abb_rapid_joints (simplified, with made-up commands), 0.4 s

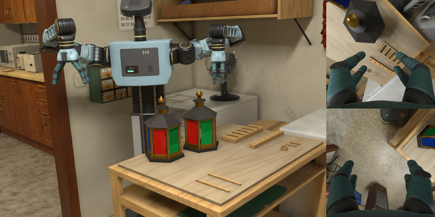R joints 116 39 -98 78 -72 103 130, 523 -218 374, 0 0 -100, 0 100 0, 112, tips 19 -66 131, 19 66 131, -19 66 131, -19 -66 131. L joints 62 116 -43 133 -66 96 -159, 277 395 316, 1 -1 -100, -100 4 -1, 64, tips 18 40 131, 19 -40 131, -19 -40 131, -19 40 131. Torso joints 764. Base. Camera 2026 360 616, -96 -13 -24, -12 99 -6
T_ROB_R: MoveAbsJ [116.3,39.0,-98.1,78.1,-71.7,102.5,129.7], v10, fine, tool0;
T_ROB_R: g_MoveTo 111.7;
T_ROB_R: Set_thumb [18.6,-65.9,131.2];
T_ROB_R: Set_index [18.6,65.7,131.2];
T_ROB_R: Set_middle [-18.6,65.7,131.2];
T_ROB_R: Set_ring [-18.6,-65.7,131.2];
T_ROB_L: MoveAbsJ [61.9,115.9,-42.9,133.0,-66.4,96.5,-158.9], v10, fine, tool0;
T_ROB_L: g_MoveTo 64.0;
T_ROB_L: Set_thumb [18.4,39.9,130.8];
T_ROB_L: Set_index [18.6,-40.3,130.9];
T_ROB_L: Set_middle [-18.6,-40.4,131.0];
T_ROB_L: Set_ring [-18.6,39.7,131.2];
Set_torso [763.8];
Set_base [0.0,0.0,0.0];

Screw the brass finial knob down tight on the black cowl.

T_ROB_R: MoveAbsJ [116.3,39.1,-98.1,78.4,-71.7,102.5,129.8], v10, fine, tool0;
T_ROB_L: MoveAbsJ [61.8,116.7,-44.0,133.6,-67.2,95.6,-160.0], v20, fine, tool0;
T_ROB_L: g_MoveTo 64.1;
T_ROB_L: Set_thumb [18.9,40.4,130.9];
T_ROB_L: Set_index [18.6,-40.5,131.0];
T_ROB_L: Set_middle [-18.6,-41.0,131.0];
T_ROB_L: Set_ring [-18.6,39.8,131.1];
Set_base [0.1,0.0,0.0];
